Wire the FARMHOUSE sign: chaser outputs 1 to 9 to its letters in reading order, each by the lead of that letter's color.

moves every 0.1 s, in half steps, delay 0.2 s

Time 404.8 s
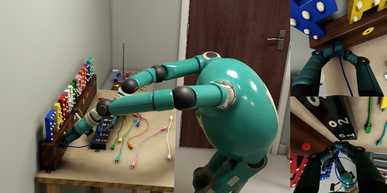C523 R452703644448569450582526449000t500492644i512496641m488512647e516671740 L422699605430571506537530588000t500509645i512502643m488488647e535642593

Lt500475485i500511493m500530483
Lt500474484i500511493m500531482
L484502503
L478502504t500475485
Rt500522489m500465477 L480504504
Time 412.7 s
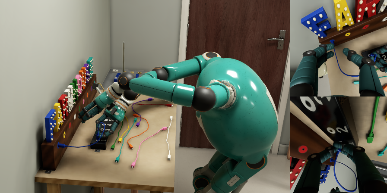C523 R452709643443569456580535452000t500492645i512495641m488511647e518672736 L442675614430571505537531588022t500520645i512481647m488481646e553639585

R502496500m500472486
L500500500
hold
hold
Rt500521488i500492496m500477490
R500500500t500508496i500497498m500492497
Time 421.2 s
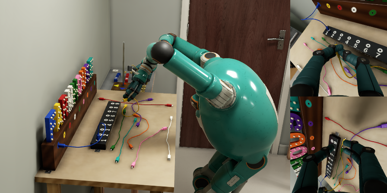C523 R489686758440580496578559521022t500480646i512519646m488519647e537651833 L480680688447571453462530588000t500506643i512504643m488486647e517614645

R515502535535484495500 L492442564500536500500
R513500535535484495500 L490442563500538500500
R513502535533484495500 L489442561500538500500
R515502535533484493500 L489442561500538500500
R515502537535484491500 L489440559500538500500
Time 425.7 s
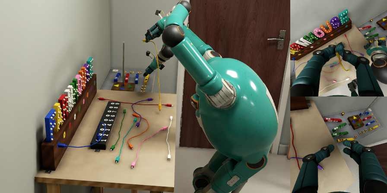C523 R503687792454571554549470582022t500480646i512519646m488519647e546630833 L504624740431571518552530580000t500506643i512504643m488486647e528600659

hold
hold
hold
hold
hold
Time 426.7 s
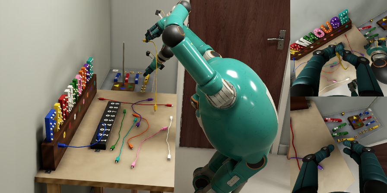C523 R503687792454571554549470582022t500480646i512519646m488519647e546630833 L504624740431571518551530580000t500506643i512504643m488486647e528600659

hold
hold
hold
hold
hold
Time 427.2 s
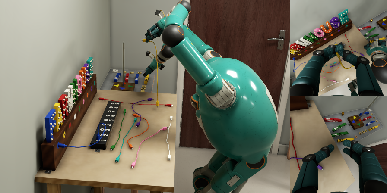C523 R503687792454571554549470582022t500480646i512519646m488519647e546630833 L504624740431571518551530580000t500506643i512504643m488486647e528600659

hold
hold
hold
hold
hold
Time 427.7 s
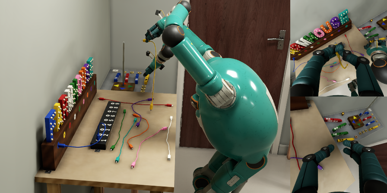C523 R503687792454571554549470582022t500480646i512519646m488519647e546630833 L504624740431571518551530580000t500506643i512504643m488486647e528600659

hold
hold
hold
hold
hold
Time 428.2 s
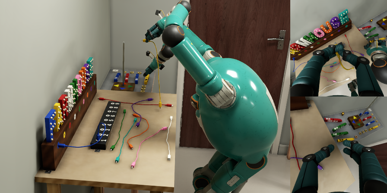C523 R503687792454571554549470582022t500480646i512519646m488519647e546630833 L504624740431571518551530580000t500506643i512504643m488486647e528600659

hold
hold
hold
hold
hold
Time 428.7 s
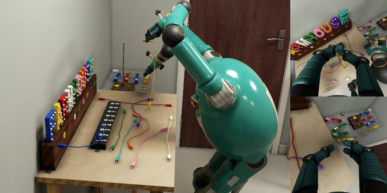C523 R503687792454571554549470582022t500480646i512519646m488519647e546630833 L504624740431571518551530580000t500506643i512504643m488486647e528600659

hold
hold
hold
L495506492498500496500
L490516481499498494500
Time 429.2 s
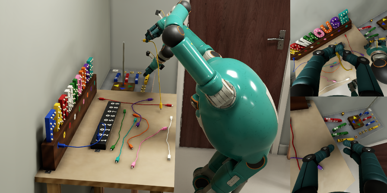C523 R503687792454571554549470582022t500480646i512519646m488519647e546630833 L504624740431571518551530580000t500506643i512504643m488486647e528600659

L479528464499498490500
L470540447497498486500
L462552432495498484500
R500500498500502500500 L458560426495496486500
R499500490498508500500 L456562424495496486500
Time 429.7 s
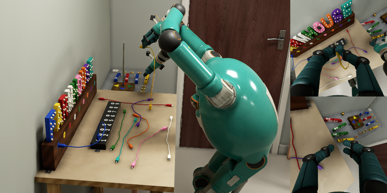C523 R503687792454571553549470582022t500480646i512519646m488519647e546630833 L499632731438577515553527580000t500506643i512504643m488486647e524604652

R500502476496516498500e471482465 L457562422495498486500
R504506450496524498500e452462434 L457562422495498484500
R506508428494532497500e442450405 L457564422495496484500
R506510412494536497500e442446385 L457564422495496486500
R506510402494538497500e443462375 L457562422495496486500
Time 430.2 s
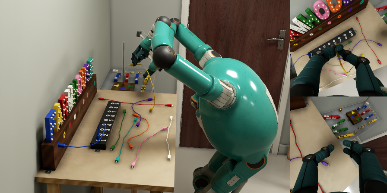C523 R504688785462573557560472575022t500480646i512519646m488519647e540626825 L488649711449585511554523581000t500506643i512504643m488486647e519616634

R507512396496538498500e442488377 L457562422495496486500
R507514394498538498500e448504383 L457562422495498486500
R507514396498536498500e464502380 L456562424497498486500
R507514396498536498500e480496380 L457562422497496486500
R507514398500536498500e484508386 L457562422495496486500
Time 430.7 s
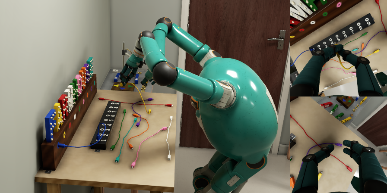C523 R506692758486576564582473551022t500480646i512519646m488519647e525619793 L476666690461592506555518581000t500506643i512504643m488486647e519627618

R507516400502536500500e485524394 L458560424495496486500
R506526412504536500500e484538408 L462558430495498486500
R504538430504536498500e487544421 L467550441495498488500
R502548454506536499500e496534435 L475532460495498490500
R500556476506536501500e494536451 L486522475497498492500
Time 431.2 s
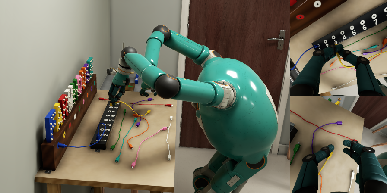C523 R509697732509574566594471520022t500480646i512519646m488519647e520623763 L466682670474596502555513583000t500506643i512504643m488486647e521637608

R497544490506528501500e494530473 L493506489
R498532498504520500500
R500514500502510500500
hold
hold
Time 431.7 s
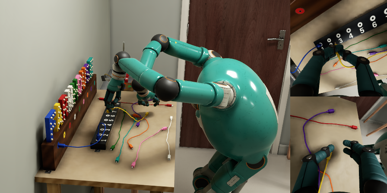C523 R509708727526571566595470494022t500480646i512519646m488519647e518632751 L463686665478598500555512583000t500506643i512504643m488486647e521639607

hold
hold
hold
L500504498493492487500
L501510494486484475500
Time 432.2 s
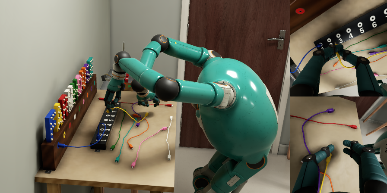C523 R509708727527571566595470493022t500480646i512519646m488519647e518633751 L463686665478598500554512583000t500506643i512504643m488486647e521639607

L501512494484482471500
L503510492484482471500
R500500500 L503510492484482471500
L503510492486482473500e474498546
L502508496491488483500
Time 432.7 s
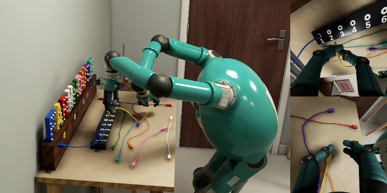C523 R509708728526571566595470493022t500480646i512519646m488519647e518633751 L464688663502599487545511589000t500506643i512504643m488486647e515639616

L500502498496496496500
hold
hold
R485514485500498500500
R471528467500496500500 L500500502
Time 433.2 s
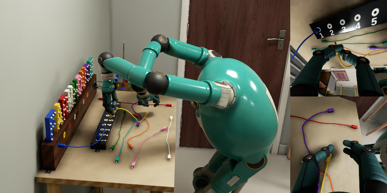C523 R509708728527571566595470493022t500480646i512519646m488519647e518633751 L464689662512598482540512591000t500506643i512504643m488486647e511639622

R469540463500492500500
R474540472500490500500
R485532485500490500500
R494518495
R500510500500496502500
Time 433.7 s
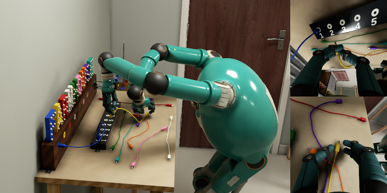C523 R503716721523570567595470499022t500480646i512519646m488519647e517642744 L464689662512598482540512591000t500506643i512504643m488486647e511639622

R500508500
hold
R502506500
R502504500498500498500t500498501
Rt500497501
Rt500502501i500496500m500495500
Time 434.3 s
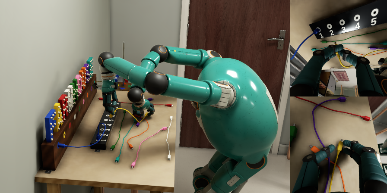C523 R502718721520570568596471501020t500482645i512519646m488519647e517644742 L464689662512598482540512591000t500506643i512504643m488486647e511639622

R504502500t500504501e500496498
R504502502i500496500m500494499e502496500
Rt500505500i500495500m500494500e500498498
Rt500505500m500495500
Rt500505500i500495500m500495500
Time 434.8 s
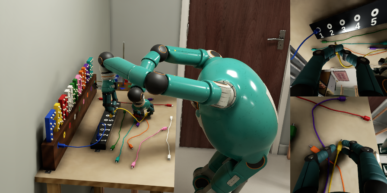C523 R502718721521571567596471501013t500485646i512515646m488515647e517643743 L464689662512598482540512591000t500506643i512504643m488486647e511639622

Rt500499500i500495500m500500499
Rt500499499i500495500m500500499
Ri500495500
Rt500501500i500498500
Rt500513495i500493496m500490496
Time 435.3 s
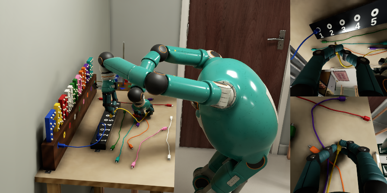C523 R502718721521571567595470501007t500487646i512509647m488513647e517643743 L464689662512598482540512591000t500506643i512504643m488486647e511639622

Rt500524488i500485492m500482492
R500490500t500526485i500482490m500478489 L500498500
R500474500m500475488 L500496500e502488504
R496448496496500504500t500522487m500473487 L498492498500502502500e506480503
R493428491489500507500 L497486494499502506500
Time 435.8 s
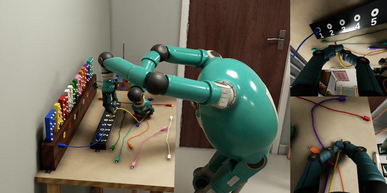C523 R502718721521571567595470501000t500493644i512499643m488514647e517643743 L464689662512598482540512591000t500506643i512504643m488486647e511639622

R484422479479502512500t500523486i500488493 L493476489499504514500
R473430466473502516500m500472486e514448525 L485466483498506520500
R462444453468502517500i500487493e515458511 L478458476496508522500
R455462444466502517500t500524485i500487492m500471485e510478505 L473456470496508522500
R451476440464504519500e504490502 L469460467498508522500
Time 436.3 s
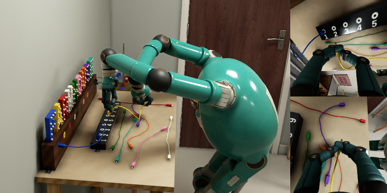C523 R499701716515581557598479504000t500493643i512498642m488514647e520631748 L462684660503598481542516589000t500506643i512504643m488486647e514634620

R449482439464504519500e502494500 L467464463498508522500
R449482439464502519500 L465468463496506522500
R451488440464502517500 L465476461496506522500
R451492440464504517500 L463486461496508522500
R449492439464504517500 L461494459496508522500
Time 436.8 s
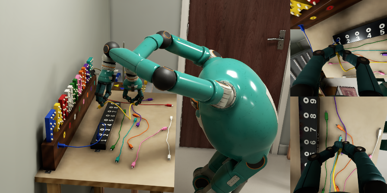C523 R486694700501596528600497506000t500493643i512497642m488514647e521627748 L453673651482596479543527586000t500506643i512504643m488486647e519631615

R449496439464504517500e496510504 L463504459496508522500
R449500439463504515500e494512501 L463512459496508524500
R449502437463502515500 L463522459496506524500
R449504437463502515500 L465530461496506522500
R451508440463504515500 L467538465496508522500
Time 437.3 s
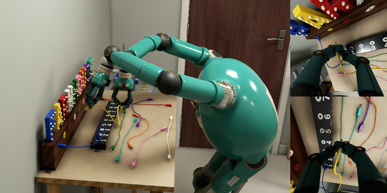C523 R472692682488599495599512500000t500493643i512497642m488514647e520631748 L443673640461589478542539582000t500506643i512504643m488486647e523633607

R451510442463504515500 L469544467496508522500
R456516446463502515500t500523486m500470484 L470556471496508522500
R460526452463502513500e485534513 L472568477496506524500
R467538461463504513500e482534525 L477572486494506524500
R477546468463502513500e481536531 L484568495494508522500e503518490
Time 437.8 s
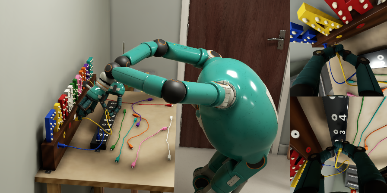C523 R459694666475589463597524492000t500493643i512497642m488513647e516639749 L433683631442579478538550578000t500506643i512504643m488486647e528640600

R488538481469502509500 L490552499496506518500e503522490
R495522490477500506500 L494530501499504512500e503522490
R498512496488500503500 L498516500499502506500
hold
L502502500
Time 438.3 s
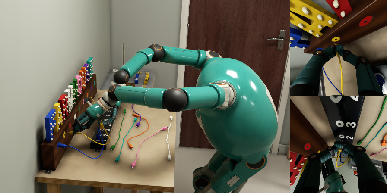C523 R453703658467572440594529482000t500493643i512497642m488513647e512647755 L429698629429567478533559574000t500506643i512504643m488486647e529646597

hold
hold
hold
hold
hold
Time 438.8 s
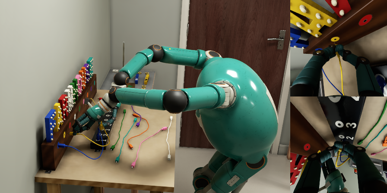C523 R453703657466571438594529481000t500493643i512497642m488513647e512648756 L429699629428566478532559574000t500506643i512504643m488486647e529647596

hold
R498506500496500498500t500523487m500469483
R494514501492500495500
R494516501
R496510496
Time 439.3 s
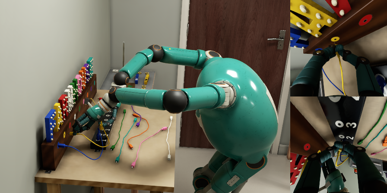C523 R453704657467571437594528481000t500493643i512497642m488513647e512648756 L429699629428566478532559574000t500506643i512504643m488486647e529647596

R499506492
R499506492
R498508496
R498510500
R500514502
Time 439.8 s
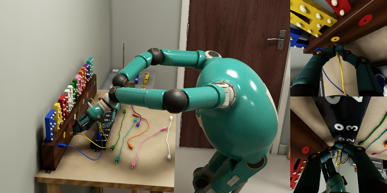C523 R452706656468570436595526481000t500493644i512497642m488513647e512652755 L429699629428566478532559574000t500506643i512504643m488486647e529647596

R500516502
R500514502500500500500
hold
hold
R502518500
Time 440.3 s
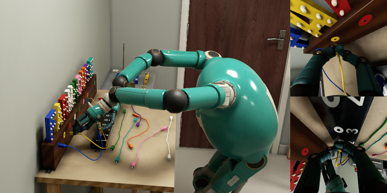C523 R452708656467569435594526480000t500493644i512497642m488513646e511654756 L429699629428566478532559574000t500506643i512504643m488486647e529647596

R502524500
R500526500
R500526498
R502524500
R504522504
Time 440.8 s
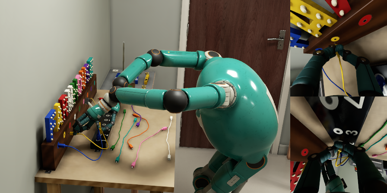C523 R452709656467568435594527480000t500493644i512497642m488513646e511654756 L429699629428566478532559574000t500506643i512504643m488486647e529647596

R502520504
R500516502
R500506502
R500496502t500523487m500469482
R500494502
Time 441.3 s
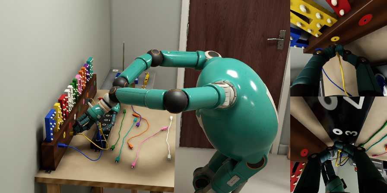C523 R452709656467568435594527480000t500493644i512497642m488513646e511654756 L429699629428566478532559574000t500506643i512504643m488486647e529647596

hold
hold
R500498500t500512494i500494496m500483492
Rt500501500i500500501m500499500 L500500500
Rt500499500i500501500m500501500
